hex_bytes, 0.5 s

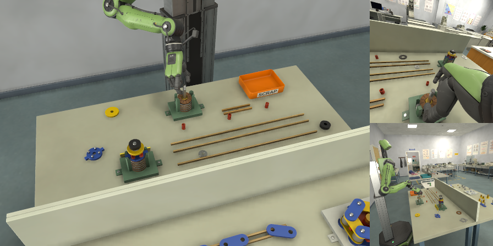R -8 828 981, 33 94 -10, -33 1 -95, 37, tips 15 11 113, 15 82 114, 6 43 73, -10 40 65. Base. Camera 1749, -1 72 69, 100 1 0

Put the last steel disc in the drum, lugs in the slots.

8797F869A7A080A8FD9DD800800800800800800800800800800800800800800800
